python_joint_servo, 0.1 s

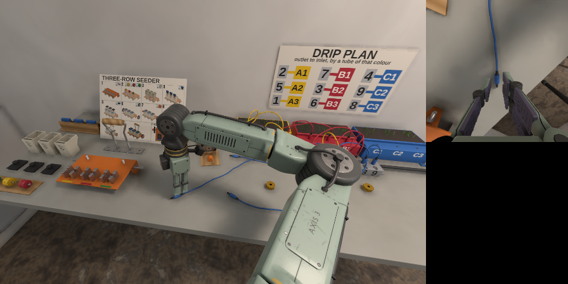R joints 35 95 -81 116 101 -93 -43, 612 188 58, -4 6 -100, -81 -58 0, 22. Torso joints 607. Base. Head 9 38. Camera 241 14 549, 78 12 -62, 16 -99 0
arm.servo_j([0.608, 1.653, -1.412, 2.029, 1.765, -1.625, -0.755])
arm.gripper.move(0.022)
torso.move(0.607)
base.move(0.000, 0.000, 0.000)
head.move(0.158, 0.664)

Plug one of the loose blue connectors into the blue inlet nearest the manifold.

arm.servo_j([0.620, 1.630, -1.461, 2.041, 1.720, -1.591, -0.766])
torso.move(0.606)
